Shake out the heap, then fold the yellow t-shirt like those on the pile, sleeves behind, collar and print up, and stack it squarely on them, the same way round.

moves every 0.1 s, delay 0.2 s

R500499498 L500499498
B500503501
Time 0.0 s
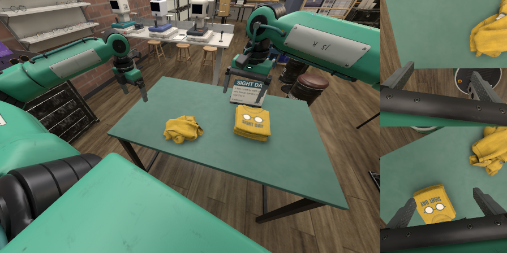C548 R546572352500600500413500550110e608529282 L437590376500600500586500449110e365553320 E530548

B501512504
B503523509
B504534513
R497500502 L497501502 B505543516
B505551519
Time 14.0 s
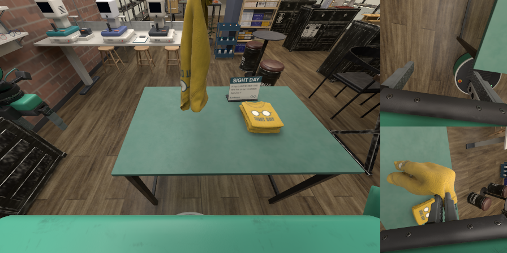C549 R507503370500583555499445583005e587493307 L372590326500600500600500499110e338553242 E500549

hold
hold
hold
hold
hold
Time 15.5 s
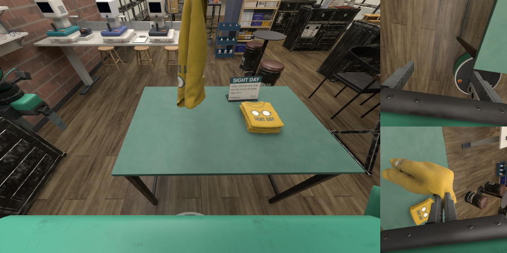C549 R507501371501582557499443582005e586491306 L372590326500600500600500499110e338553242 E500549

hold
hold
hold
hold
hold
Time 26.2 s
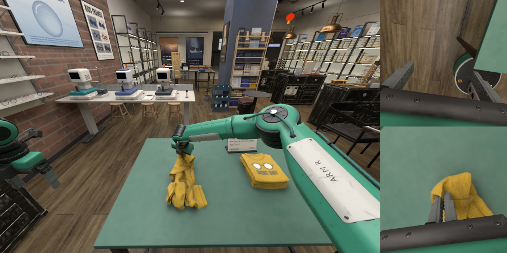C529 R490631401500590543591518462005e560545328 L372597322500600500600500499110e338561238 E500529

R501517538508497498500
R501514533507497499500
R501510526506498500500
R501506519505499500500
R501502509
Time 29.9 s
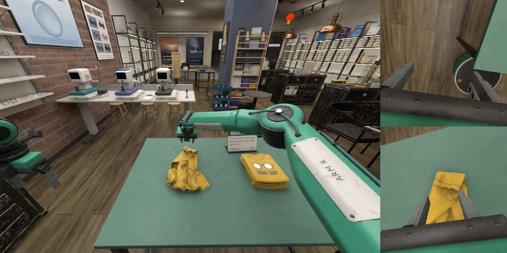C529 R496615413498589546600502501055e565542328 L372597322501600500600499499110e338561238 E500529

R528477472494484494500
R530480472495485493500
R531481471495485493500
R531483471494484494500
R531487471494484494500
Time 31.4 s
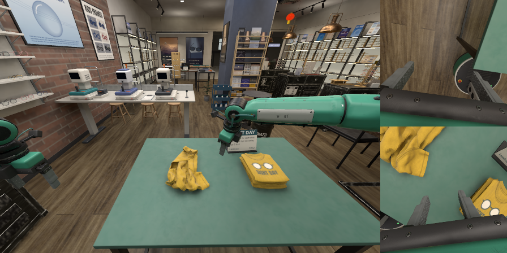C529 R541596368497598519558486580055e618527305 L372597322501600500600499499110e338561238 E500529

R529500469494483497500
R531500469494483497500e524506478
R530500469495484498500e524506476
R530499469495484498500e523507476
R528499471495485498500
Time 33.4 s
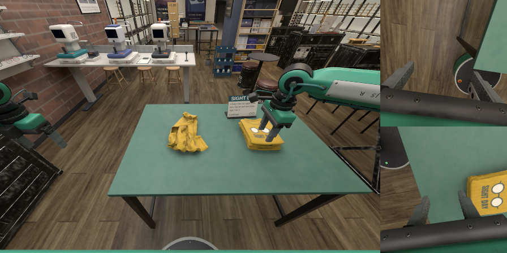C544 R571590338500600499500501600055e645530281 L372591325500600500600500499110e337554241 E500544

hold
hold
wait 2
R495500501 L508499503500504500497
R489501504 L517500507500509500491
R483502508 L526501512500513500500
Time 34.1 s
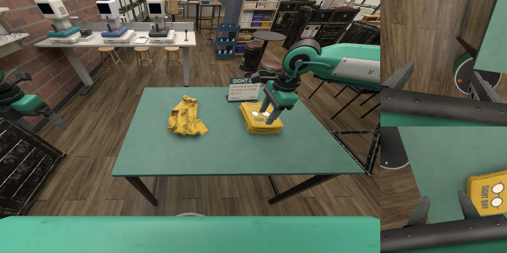C549 R571589339500600499500501600055e645528282 L372590326500600500600500499110e337553242 E500549

R479503509e483491520 L532501515500516500495
R478504509 L534501515500517500500
R478504509 L535501515500517500494
R478505508 L535501515501517500500
R479505509501500500500 L535502515501517499494
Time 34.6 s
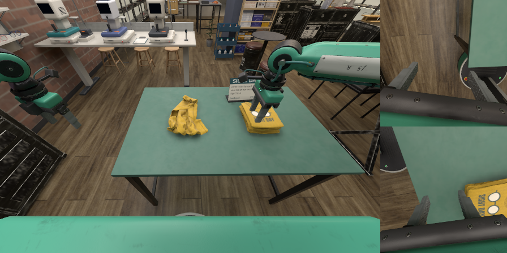C549 R562591344500600499500501600055e638525291 L386591333500600499597500474096e340543253 E500549

R480506509 L535503514500518499500
R480506509 L536503515500518500495
R481506508 L537504515500517500500
R481507508 L537504514501517500495
R481508508e481499516 L537504514501517500500
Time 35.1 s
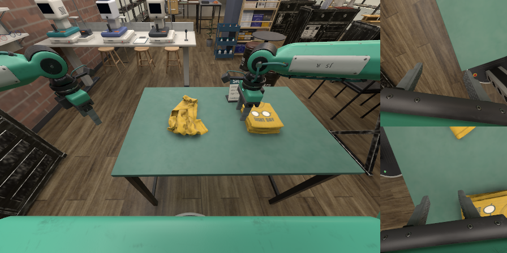C549 R550594349500600500500500600055e629524301 L405592342500600499583500444079e347533270 E500549

R482508508 L537505514500517499496
R483508508 L537507514500518499500
R483510508 L537508514500518500497e525493533
R483511508 L538509514501517500500e527492532
R484511507 L538511513501517500496
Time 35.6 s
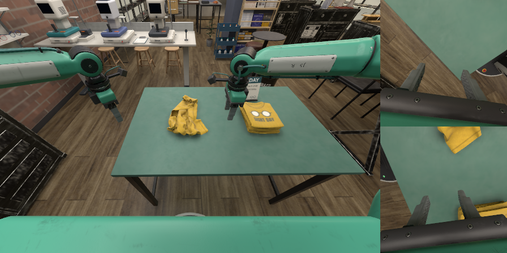C549 R540599354500600499500501600055e620524309 L425596350500600499560500420070e358528288 E500549

R484512507 L539512513500517499500
R483513508 L539514513500517499496
R484514508 L539515513501517500500e531505530
R485514507501500500500 L539515513501517500497e535505530
R487514506 L537514512500516499500e532507526
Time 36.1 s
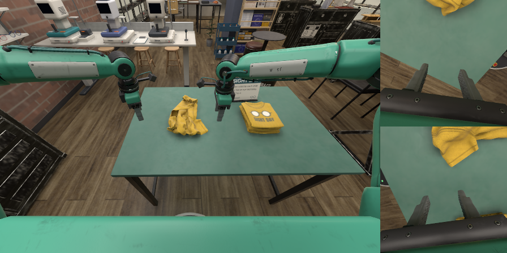C549 R530606359500600499500501600055e610527316 L446602358500600499531499405059e373527305 E500549

R489513505 L533513510500514499500
R491510504 L525510507501511500500
R494506503 L518507505501508500500
R497502501 L509503502
R499500499 L503500499
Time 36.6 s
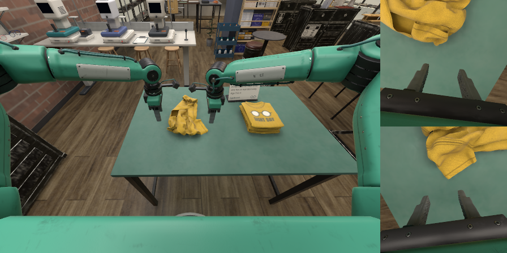C549 R523613362500600500500500600055e603531321 L464610364500600499504499400056e388530317 E500549

hold
L500499499
hold
L500500499500501500500
R498501500500498499497 L500502500500501500496
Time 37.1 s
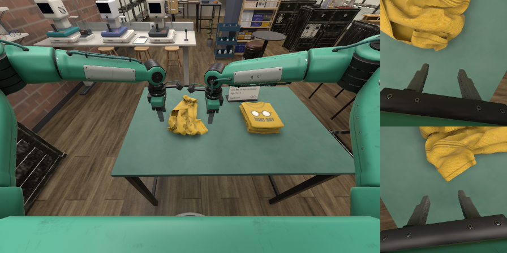C549 R523614363500600500500500600055e602531321 L466611365500600500501500400056e390530318 E500549

R493505500500495499500 L501506502500502500500
R487510501500491500495 L502513504500504500493
R484516502500487500500 L502520506500506500500e509511508
R485520503500484500495 L503524506500507500496
R487523502500484500500 L503526505501507500500
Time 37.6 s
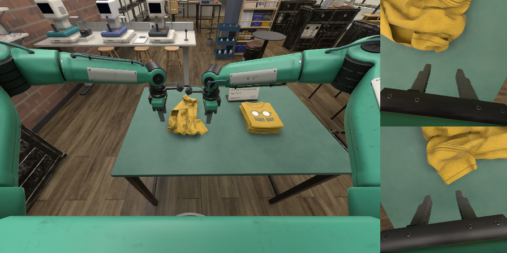C549 R520616363501600500492500600047e599533323 L467614366500600500497500400048e391533320 E500549

R490525501500485500496e486517508 L502528503501507500496
R493527500500485501500e490516506 L502529502500506500500
R496528500501489501500 L501529501500504500500
R498528499501495500500 L502529501
R499524499 L501525500501501500500e507514505
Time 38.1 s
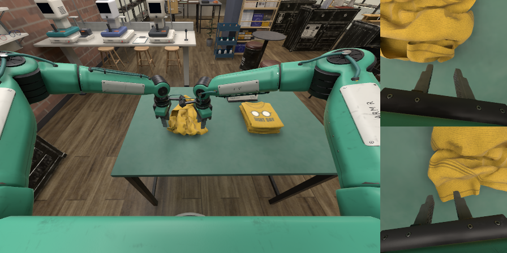C549 R513630365500600500464501593038e592541327 L468630369500600500484500401040e395541323 E500549

R500518500 L501518499e507508504
R501511499 L500510499e503507502
hold
R500500499
hold
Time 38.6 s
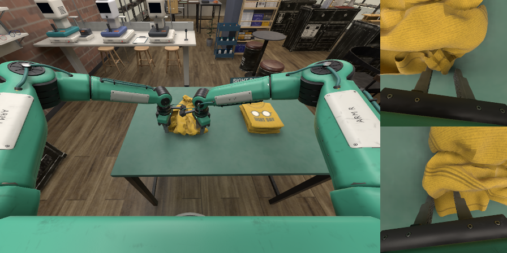C549 R513641365501600500460500591038e590548329 L469641370500600500482500402041e397547325 E500549

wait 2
R500500499 L500500499
R500501499 L500501499
R500501499
R500502500 L500501499
R500502499
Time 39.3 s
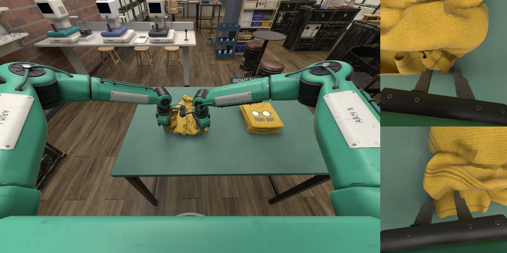C549 R513642365500600500460500591038e590548329 L468642370500600500482500402041e397547325 E500549

R500502499
R501503499 L500502499
R501502499500500500494 L500502499499500500493
hold
R500502499499500500497
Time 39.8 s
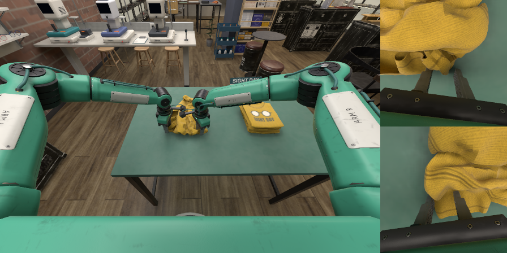C549 R512643365500600501460499591038e589549329 L468642370500600501482501402041e397547325 E500549

hold
R501502499500500500496 L500502498500500500493
hold
R501502498500500500494 L499501498499500501493
L500501499499500501500
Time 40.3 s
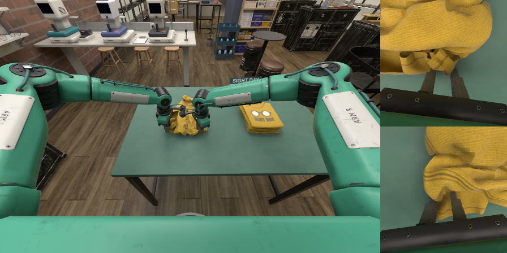C549 R512643365500600500460500592025e590549329 L469642370501600501482501402027e397548325 E500549

R501502498499500499497 L500502499
hold
R500502499500500500496 L500501499500500500493
hold
R501502498500500500495 L500502498500500500495
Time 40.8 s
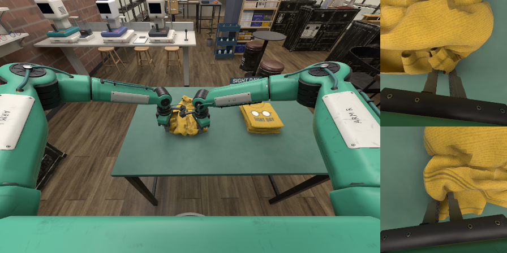C549 R512643365501600500460500592017e589549329 L469642370500600500482500402020e397548325 E500549

hold
R501502499500500500497 L499501499499500501497
hold
R501502498499500500495 L500502499500500500494
hold
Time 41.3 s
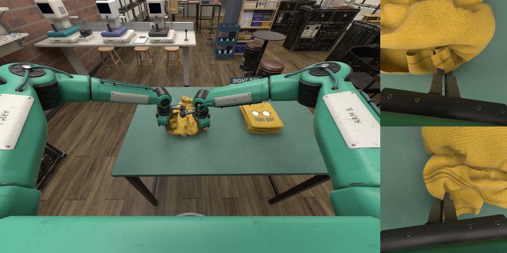C549 R512643365500600501460499592004e590549329 L468642370500600500482500402006e397547325 E500549

hold
hold
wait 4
R503492501 L498491499
R506480503 L496479501
R508465505 L495465502
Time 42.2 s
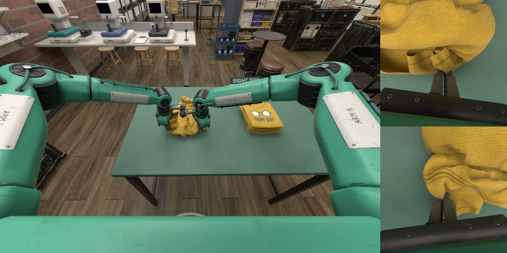C549 R512643365500600500460500591003e590549329 L468642370501600500482500402004e397548325 E500549

R510455506 L494456501e494478494
R511452505 L493453501e494476493
R510452504 L493453502e494480493
R508452502502502500500 L493453502501499500500e494480492
R508452500504504500500 L493453501503498500500e493478490
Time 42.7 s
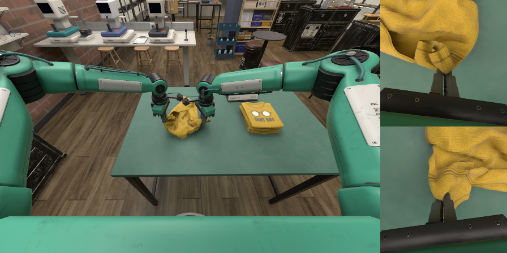C549 R517624368500600500460500591003e595540326 L465624371500600500482501402004e392538321 E500549

R507451499504506501500 L494452500505497500500e492479489
R507451499505507501500 L494451501506497500500e493479489
R507452499506507501500 L494452501506497500500e494479488
R507452499506507501500 L495452500506497500500e494480488
R507452499505507501500 L494452499505497500500e495481488
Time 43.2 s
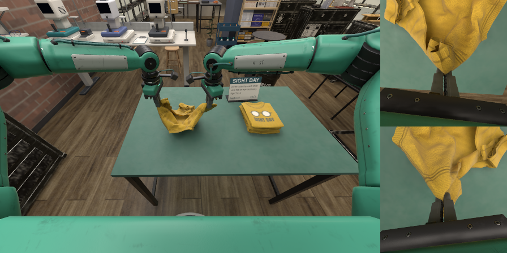C549 R521598369499600507467493594003e602526320 L461598372501600507486507401004e387526315 E500549

R506451500505507501500 L494451499505497500500e495481487
R506452500506507501500 L494451498506497500500e496482487
R506451499506507501500 L494451498506497500500e496482487
R506451499506507501500 L495452497506497499500e497482487
R506451499505507501500 L495451496506497499500e499483488
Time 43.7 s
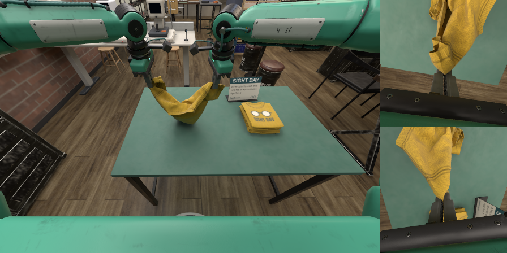C549 R525572369499598518480482596003e606513312 L458572372500598518491518402004e384514307 E500549

R505452499505506501500 L495451496506497500500e500483488
R505453499506506501500 L495452496506497500500e501484489
R505456499506506501500 L496455496505497500500e502485490
R504460499505506501500 L496461495505498500500e503487491
R503469499503505501500 L498469496504498500500e503490493
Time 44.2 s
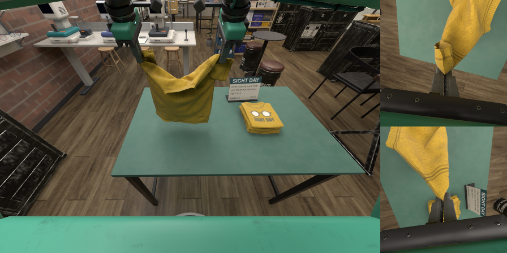C549 R527546369499596528492472596003e607502304 L455546370500596528497528404004e382505299 E500549

R502479499502503500500 L498478497e503493496
R501489499 L499488499501499500500
R500496499501501500500
hold
hold
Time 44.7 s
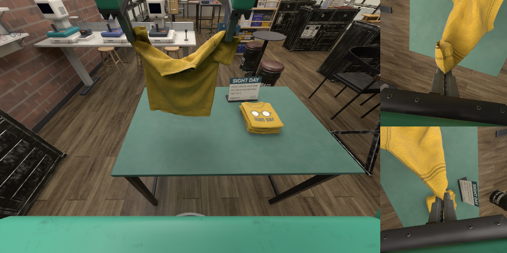C549 R529532369501594533499467594003e606497301 L454531369500594533500533406004e383499295 E500549

hold
hold
L500499498
L500498497
hold
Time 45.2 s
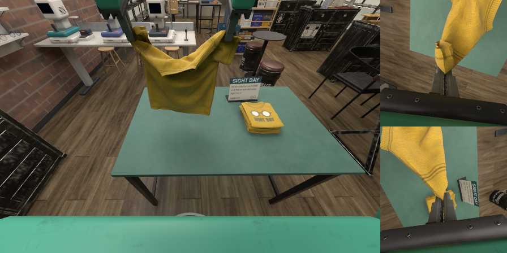C549 R529532369501594534500466594003e606496300 L454531369499594533500533406004e383499295 E500549

hold
hold
hold
hold
hold
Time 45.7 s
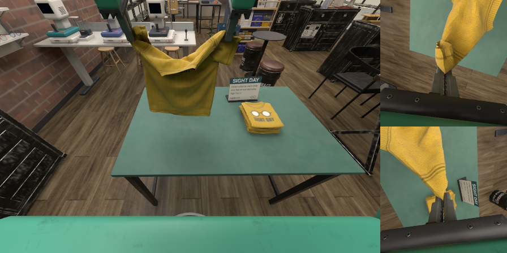C549 R529532369501594534500466594003e606496300 L454531369499594533500533406004e382499295 E500549

hold
hold
hold
hold
hold
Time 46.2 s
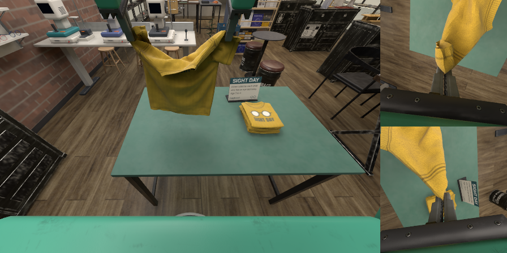C549 R529532369501594534500466594003e606496300 L454531369499594533500533406004e382499295 E500549

hold
hold
hold
hold
hold
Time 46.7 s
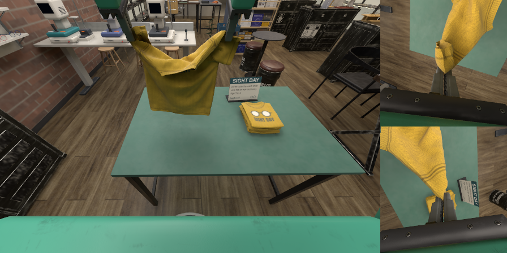C549 R529532369501594534500466594003e606496300 L454531369499594533500533406004e382499295 E500549

hold
hold
hold
hold
hold
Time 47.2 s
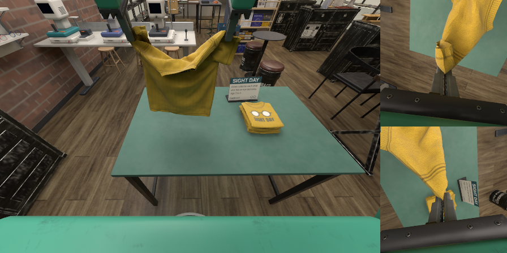C549 R529532369501594534500466594003e606496300 L454531369499594533500533406004e382499295 E500549

hold
hold
hold
hold
hold
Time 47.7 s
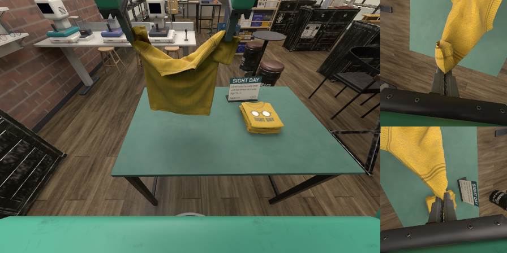C549 R529532369501594534500466594003e606496300 L454531369499594533500533406004e382499295 E500549

hold
R502499499 L499499499
R504498499 L497499499
R506498498 L495499499
R506498498 L495499498
R505499499 L496499498
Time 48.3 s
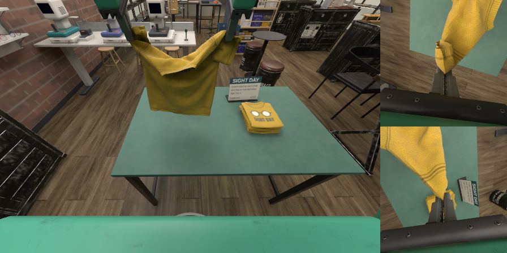C549 R530532369501594534500466594003e606497300 L453531369499594533500533406004e382499295 E500549

R505499499 L496498499
R505499499 L495498499
R505498499 L495499499
R505498498 L495499499
R505498498 L496499499
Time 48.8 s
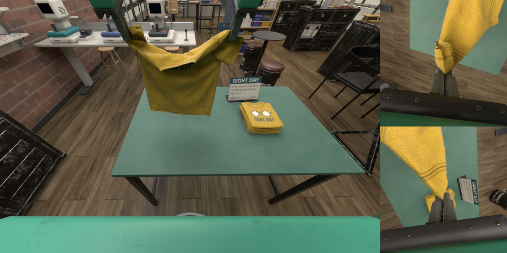C549 R532531369501594534500466594003e608497299 L450531369499594533500533406004e380500294 E500549

R506498499 L496499499
R505498499 L496499499
R503499499
L499499499
R501499498
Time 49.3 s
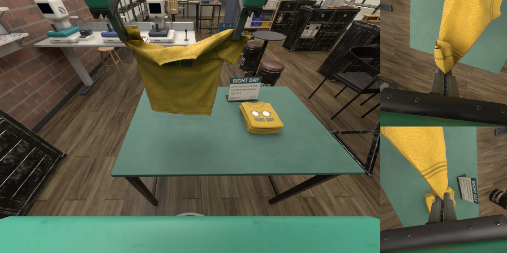C549 R535531369501594534500466594003e610498299 L448531369500594534500534406004e379501293 E500549

hold
hold
hold
hold
hold
hold
